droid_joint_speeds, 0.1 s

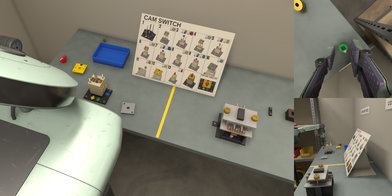R joints -115 96 81 110 81 96 136, 463 395 42, 0 0 -100, -74 67 0, 30. Torso joints 579. Base. Camera -18 -299 885, 57 17 -80, 32 -95 2

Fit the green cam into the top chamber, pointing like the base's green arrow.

[0.00, -0.05, 0.07, 0.04, 0.07, -0.05, -0.02, 0.75, 0.000, 0.000, 0.000, 0.00]
